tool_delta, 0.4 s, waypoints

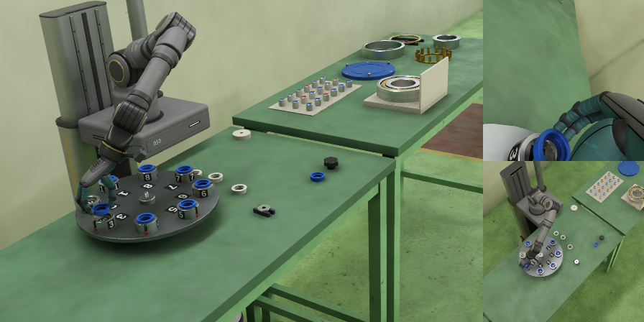R -389 679 1332, 0 100 0, -90 0 -44, 35, tips 12 15 104, 20 62 105, 6 62 105. Base. Camera 783, -4 41 91, 100 9 0

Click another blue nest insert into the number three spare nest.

R498499514500500500485t501511498i499494498m500494498 B500500500
